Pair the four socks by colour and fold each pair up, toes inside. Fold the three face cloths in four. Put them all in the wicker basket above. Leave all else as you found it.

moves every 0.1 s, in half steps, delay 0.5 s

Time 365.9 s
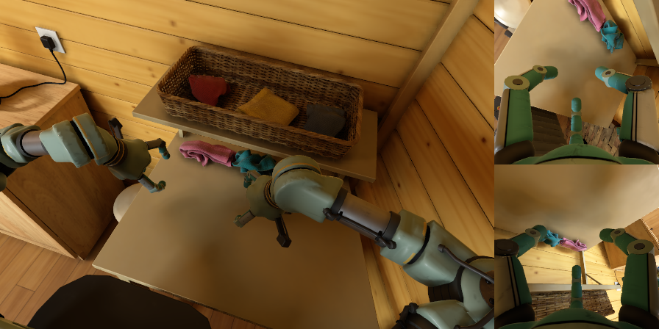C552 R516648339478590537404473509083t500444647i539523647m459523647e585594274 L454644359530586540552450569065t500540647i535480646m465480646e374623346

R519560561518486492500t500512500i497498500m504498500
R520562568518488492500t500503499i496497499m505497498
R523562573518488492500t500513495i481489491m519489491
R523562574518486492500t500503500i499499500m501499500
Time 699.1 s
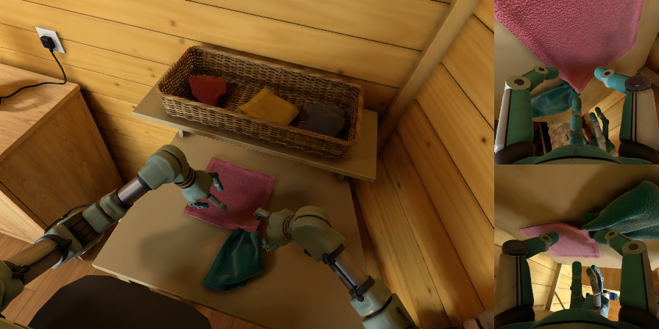C552 R530689344473587542409492459062t500461646i534519647m466520647e584644261 L491691366549587510522476594062t500539647i534481646m466481646e409670326

R473510492502534517500 L521508490492504498500
R473510492502536519500 L521506488492502498500
R473510492504540519500e481542486 L519506490493502496500
R473510494504542521500 L518504492493502496500
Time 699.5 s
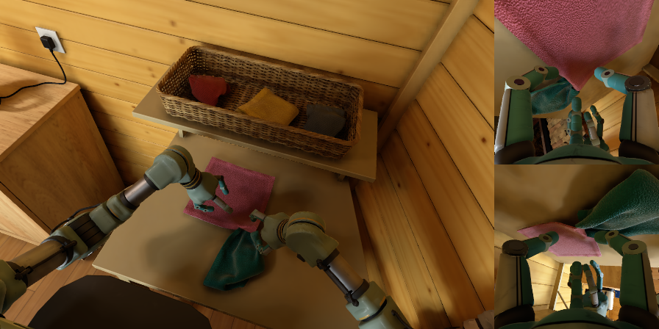C552 R527690343473585544407488465062t500461646i534519647m466520647e583646260 L496692365550586505523481595062t500539647i534481646m466481646e413670325

R473512494504542521500 L516506493493502496500
R475512495504542521500 L514504493
R475512495502542521500 L510504494494500499500
R477510493502542521500 L508502493
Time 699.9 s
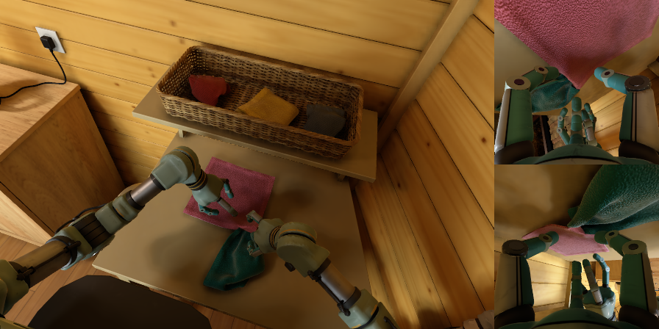C552 R523692342474582550404480483062t500461646i534519647m466520647e581650258 L500694363551586500525486596062t500539647i534481646m466481646e416670325

R478508495502538519500 L505500495
R480508496502534517500 L505498497498502500500
R484508497503530515500
R486506497501526513500
